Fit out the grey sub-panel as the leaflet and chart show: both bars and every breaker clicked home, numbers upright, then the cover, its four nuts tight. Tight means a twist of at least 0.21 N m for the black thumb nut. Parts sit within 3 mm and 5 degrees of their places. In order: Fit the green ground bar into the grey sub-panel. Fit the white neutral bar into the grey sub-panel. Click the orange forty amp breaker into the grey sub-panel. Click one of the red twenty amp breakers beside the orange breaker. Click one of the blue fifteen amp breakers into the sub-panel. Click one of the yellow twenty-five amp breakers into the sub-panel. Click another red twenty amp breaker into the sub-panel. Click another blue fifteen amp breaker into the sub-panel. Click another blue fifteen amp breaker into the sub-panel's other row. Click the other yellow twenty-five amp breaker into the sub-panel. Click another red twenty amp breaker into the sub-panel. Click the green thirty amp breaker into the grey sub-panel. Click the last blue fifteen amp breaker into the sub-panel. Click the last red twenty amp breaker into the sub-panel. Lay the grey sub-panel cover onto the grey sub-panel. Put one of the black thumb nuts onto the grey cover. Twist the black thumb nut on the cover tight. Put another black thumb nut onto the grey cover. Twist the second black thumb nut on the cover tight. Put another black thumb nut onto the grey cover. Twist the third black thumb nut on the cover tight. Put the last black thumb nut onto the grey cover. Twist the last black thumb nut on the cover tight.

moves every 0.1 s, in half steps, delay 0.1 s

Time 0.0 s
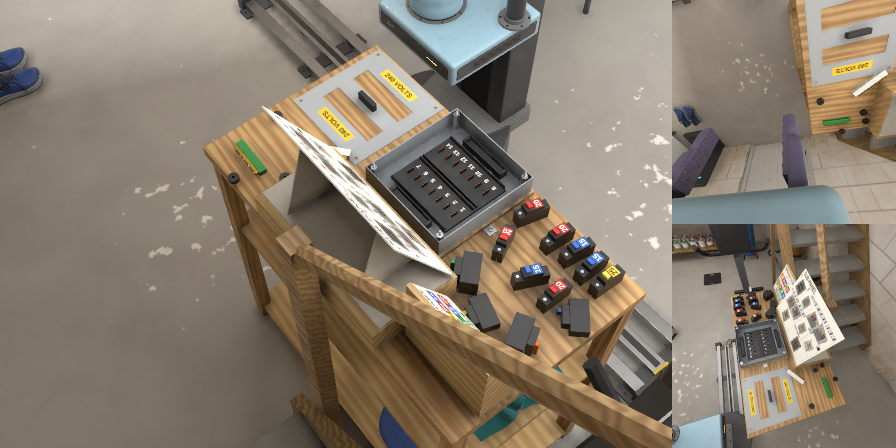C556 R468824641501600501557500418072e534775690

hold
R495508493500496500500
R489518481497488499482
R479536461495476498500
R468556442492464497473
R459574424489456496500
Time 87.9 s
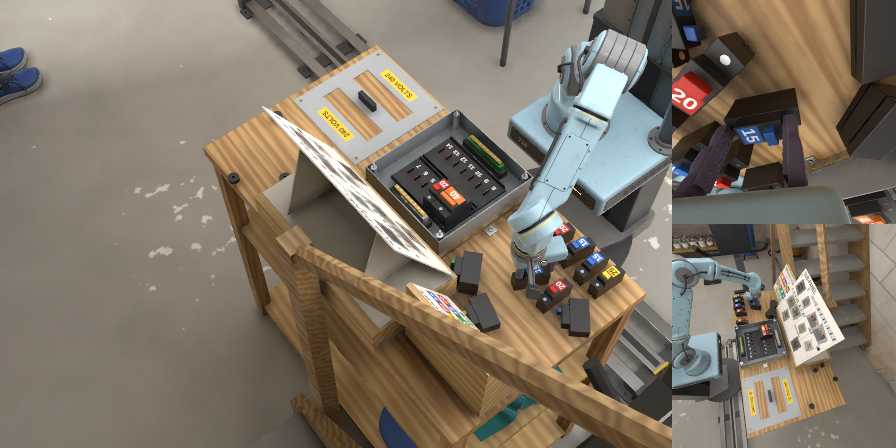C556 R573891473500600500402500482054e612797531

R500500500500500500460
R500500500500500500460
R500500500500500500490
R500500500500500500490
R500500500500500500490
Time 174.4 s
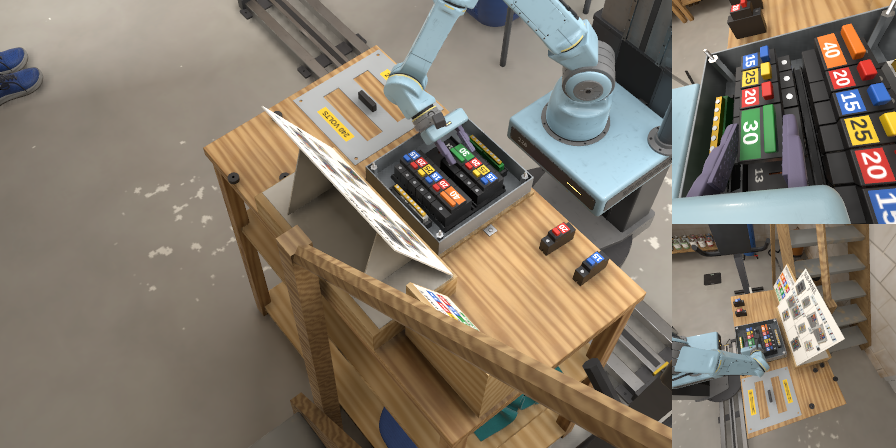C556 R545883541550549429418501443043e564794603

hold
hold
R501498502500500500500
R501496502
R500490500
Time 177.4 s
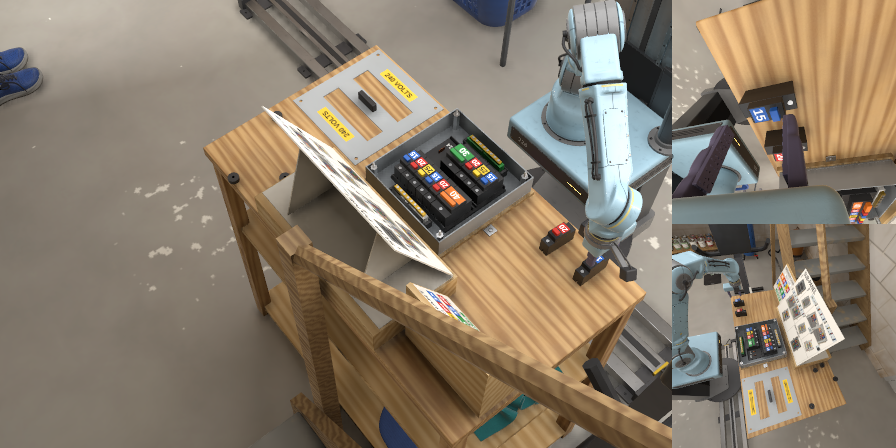C556 R607880472500600500418500443054e605789544

R493520505
R492530506
R492538508500498500500
R496538506
R500530504
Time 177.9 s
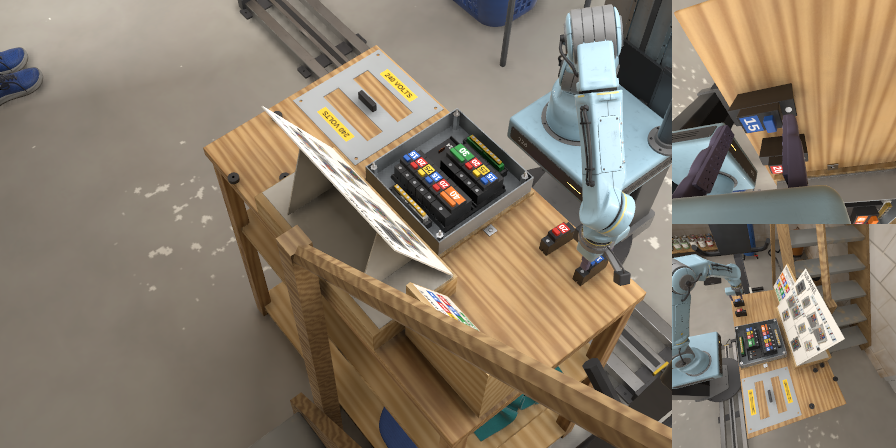C556 R605887474500600500418500442054e604791543

R503516503
R503506503
R503502501
hold
hold
R500500500500500500460
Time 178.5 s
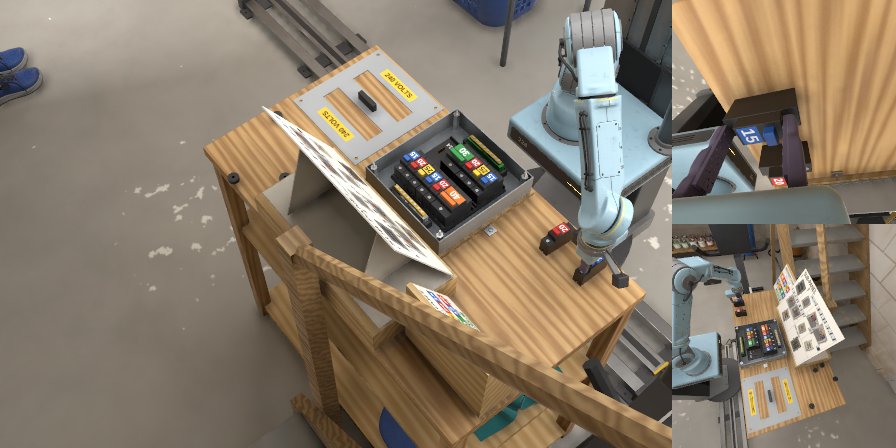C556 R606891475500600500418500442054e603792541

R500500500500500500460
R500500500500500500460
R500500500500500500460
R500500500500500500490
R500500500500500500490
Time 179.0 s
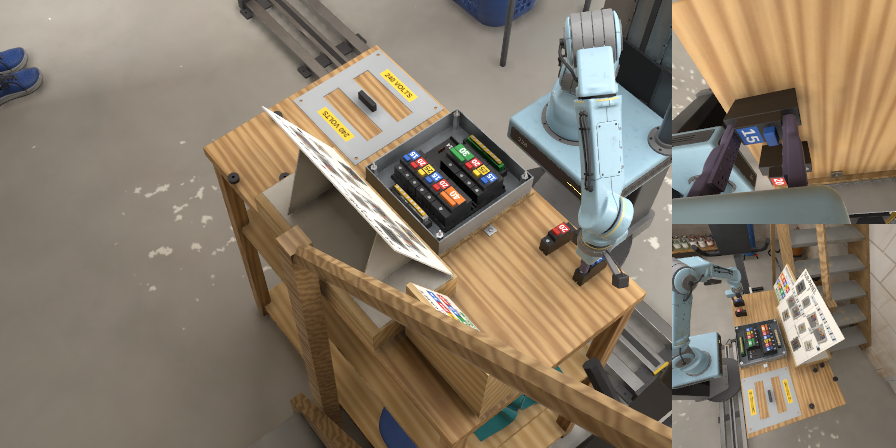C556 R606891475500600500418500442043e603792541

R500500500500500500490
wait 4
R499486503
R493472509
R480452524
R464438542
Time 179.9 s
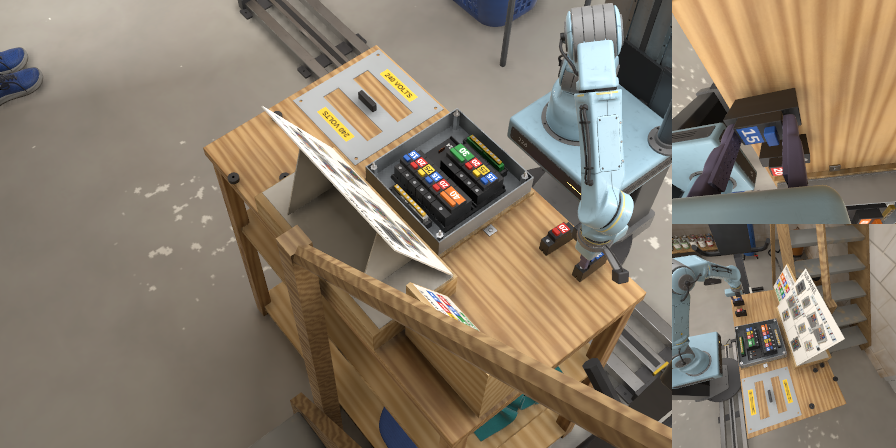C556 R605886476500600500418500442043e604790543

R447430563
R431428576
R423426584
R426428585
R425430587
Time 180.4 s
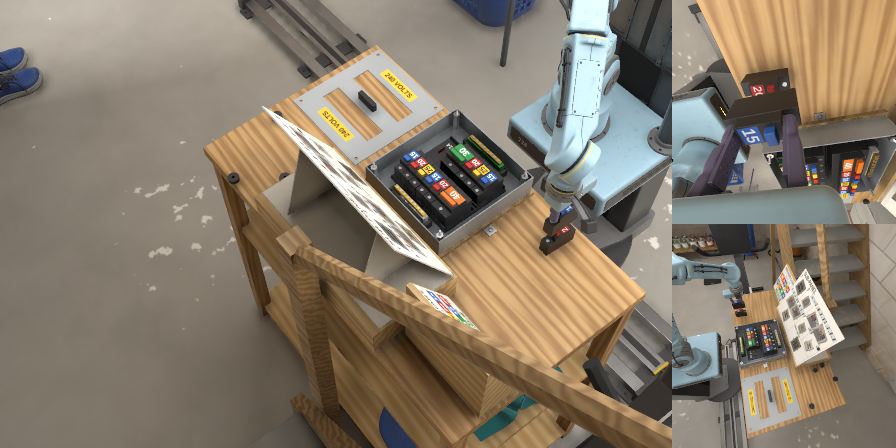C556 R588867495500600499418500442043e606780564

R423434588
R419450590503502501500
R417468591
R414490594
R412508599
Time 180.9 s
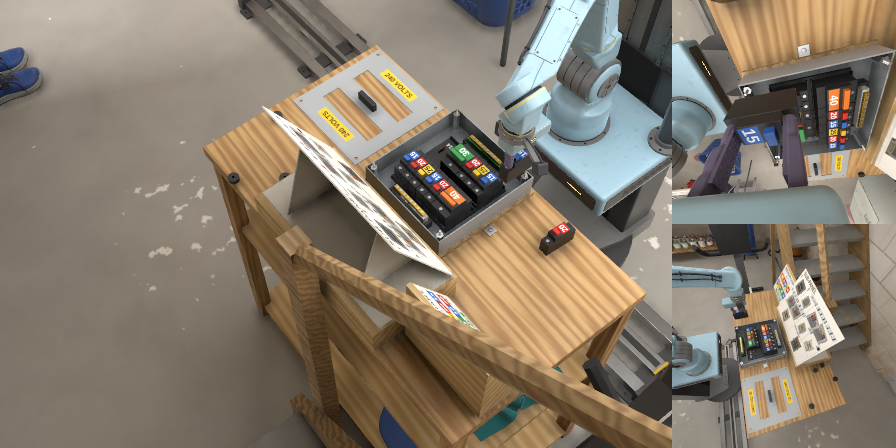C556 R567854519500600500418500443043e612775581

R409516601
R412518597
R417526591
R431536576
R450554555
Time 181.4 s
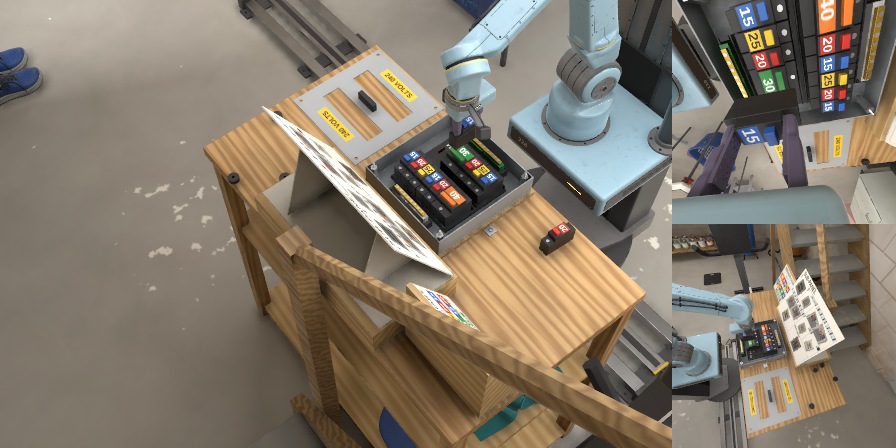C556 R544859545500600500418500443043e608775586

R471566532e458510499
R487572515
R495566504
R501548497
R502528499
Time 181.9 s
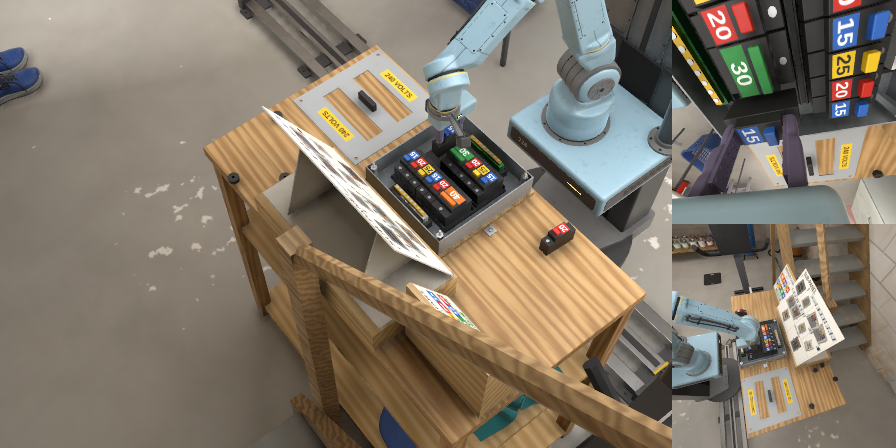C556 R538877552500600500418500443043e597778584

hold
R500502500
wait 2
R501500497
R501502497
R502506495497500499500
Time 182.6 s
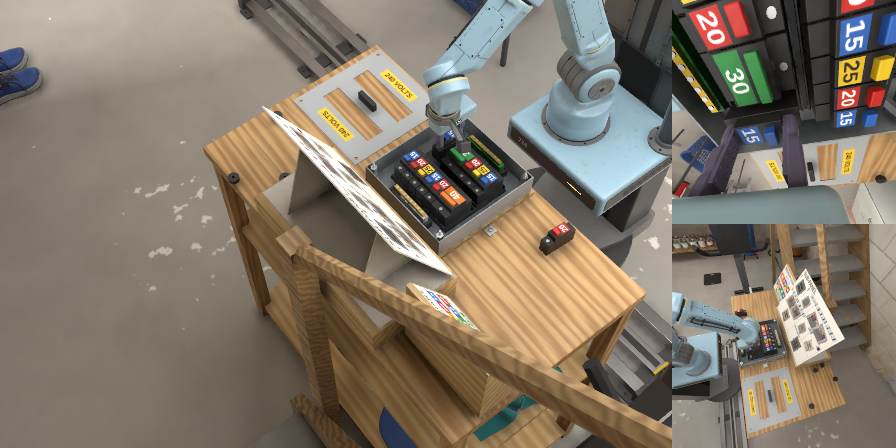C556 R538879552500600500418500443043e595778583

R502512495
R503518497
R503520497499500498500
R502522499
R500520500
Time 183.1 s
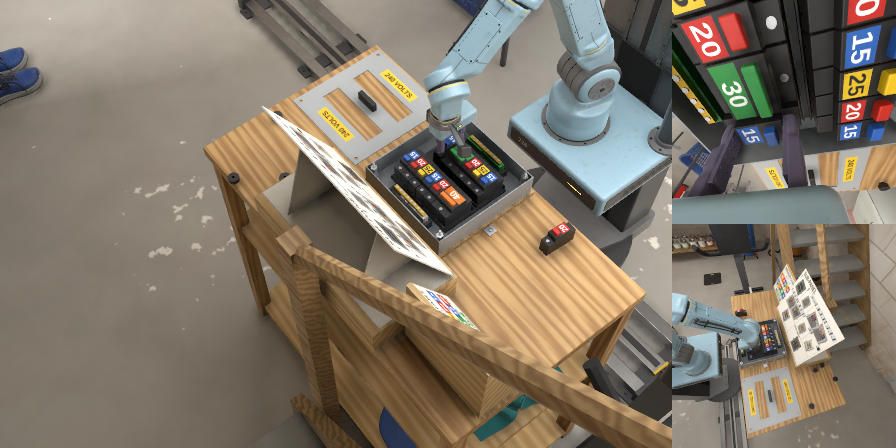C556 R539883550501600499418500443043e593779583

R500516500
R500518500
R500516500
R500514500
R500508500
R500502500
